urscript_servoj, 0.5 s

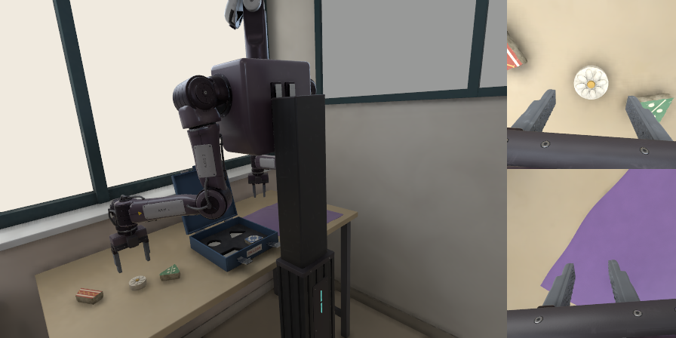R joints 10 1 12 79 27 -88 5, 481 -345 108, 1 0 -100, -71 -71 0, 41. L joints -8 -4 40 96 -47 -86 7, 335 396 92, 0 0 -100, 1 -100 0, 87. Torso joints 937. Base. Camera -635 640 612, 74 -63 -23, -66 -75 -7
servoj([0.1732, 0.0217, 0.2180, 1.3759, 0.4708, -1.5387, 0.0953]) # right
rq_move(160) # right
servoj([-0.1451, -0.0644, 0.7035, 1.6812, -0.8119, -1.5060, 0.1144]) # left
rq_move(54) # left
set_torso([0.937])
set_base([0.000, 0.000, 0.0000])

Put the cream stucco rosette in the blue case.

servoj([0.1737, 0.0218, 0.2181, 1.3751, 0.4706, -1.5385, 0.0954]) # right
servoj([-0.1926, 0.0202, 0.6118, 1.5733, -0.7437, -1.3697, 0.1424]) # left
rq_move(70) # left
set_base([0.000, 0.000, -0.0001])
